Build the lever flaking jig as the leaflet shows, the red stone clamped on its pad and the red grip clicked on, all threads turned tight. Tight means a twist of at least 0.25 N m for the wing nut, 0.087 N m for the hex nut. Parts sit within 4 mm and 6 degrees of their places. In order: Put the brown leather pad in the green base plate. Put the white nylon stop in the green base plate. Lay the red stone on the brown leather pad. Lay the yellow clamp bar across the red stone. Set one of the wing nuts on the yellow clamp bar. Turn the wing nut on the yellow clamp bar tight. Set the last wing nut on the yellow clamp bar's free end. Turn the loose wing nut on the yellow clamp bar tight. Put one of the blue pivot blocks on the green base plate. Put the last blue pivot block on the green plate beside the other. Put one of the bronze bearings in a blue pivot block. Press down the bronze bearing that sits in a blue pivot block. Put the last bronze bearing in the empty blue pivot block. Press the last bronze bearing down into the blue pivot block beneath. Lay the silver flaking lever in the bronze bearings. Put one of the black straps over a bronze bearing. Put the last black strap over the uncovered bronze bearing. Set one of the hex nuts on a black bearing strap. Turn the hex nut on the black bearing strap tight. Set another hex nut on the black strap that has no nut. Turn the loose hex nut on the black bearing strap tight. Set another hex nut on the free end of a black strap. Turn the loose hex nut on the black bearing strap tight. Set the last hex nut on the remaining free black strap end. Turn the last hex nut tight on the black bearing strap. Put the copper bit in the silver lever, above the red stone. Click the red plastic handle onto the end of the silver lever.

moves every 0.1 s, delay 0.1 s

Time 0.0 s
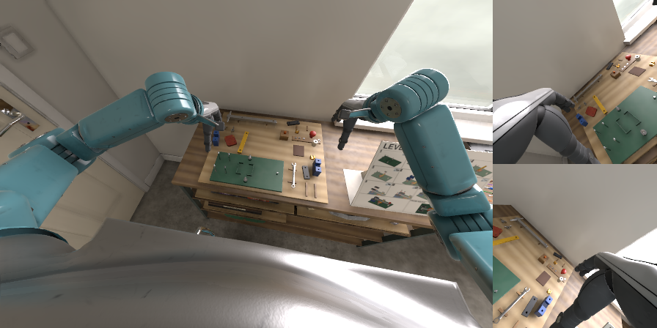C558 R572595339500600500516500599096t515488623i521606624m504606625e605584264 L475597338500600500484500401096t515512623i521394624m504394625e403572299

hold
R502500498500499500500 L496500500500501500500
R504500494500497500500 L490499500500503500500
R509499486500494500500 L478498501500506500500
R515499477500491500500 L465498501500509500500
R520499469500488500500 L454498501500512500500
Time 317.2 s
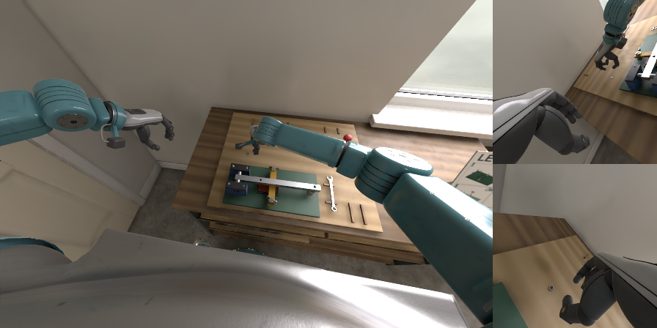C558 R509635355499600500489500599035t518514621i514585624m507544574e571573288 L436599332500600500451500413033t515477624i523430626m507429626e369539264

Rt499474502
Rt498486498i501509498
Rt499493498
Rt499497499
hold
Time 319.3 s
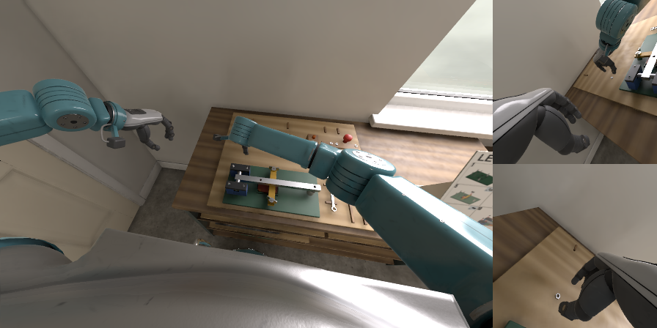C558 R503633354500600500531500595024t515519624i515572625m506544574e555575289 L436599332500600500451500413033t515477624i523430626m507429626e369539264

R498500499500504500500
R499500500
hold
hold
hold
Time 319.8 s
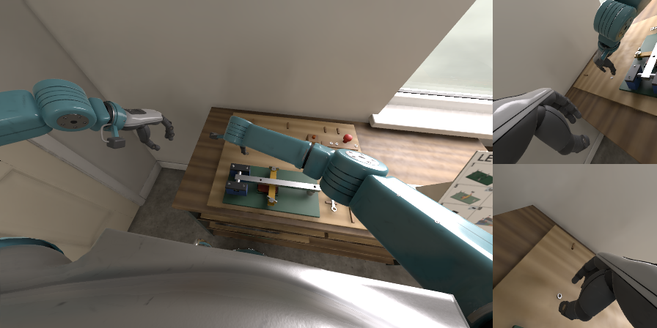C558 R502633353500600500537500593025t515519624i515574626m506544574e552574288 L436599332500600500451500413033t515477624i523430626m507429626e369539264

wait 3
R499505497
R498509494
R497514491
R497516491
R498515494e497504497
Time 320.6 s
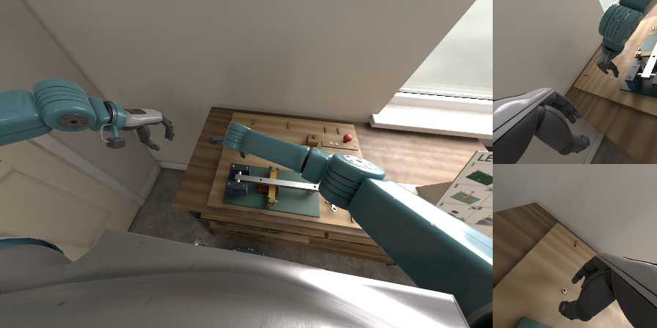C558 R501638350500600500537500593025t515519624i515574626m506544574e552577287 L436599332500600500451500413033t515477624i523430626m507429626e369539264

R499512497e497501499
R499507497
R498503496
R498500495
R498500495
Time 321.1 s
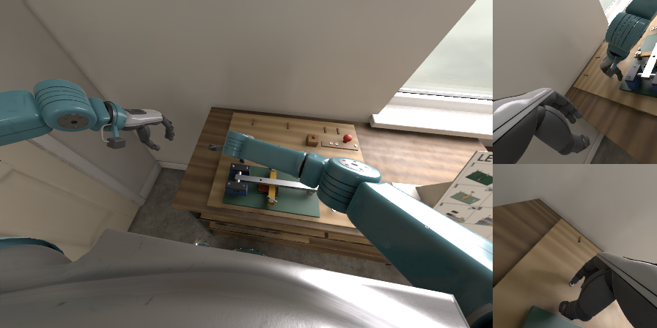C558 R500641349500600500537500593025t515519624i515574626m506544574e551578286 L436599332500600500451500413033t515477624i523430626m507429626e369539264

R499499496
R499498497
R500494498
R501489500
R507486506
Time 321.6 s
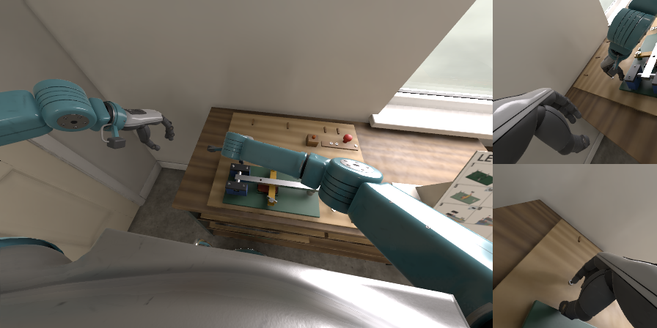C558 R499639347500600500537500593025t515519624i515574626m506544574e553578286 L436599332500600500451500413033t515477624i523430626m507429626e369539264

R512485510
R512487510
R509490507
R506495504
R502498501
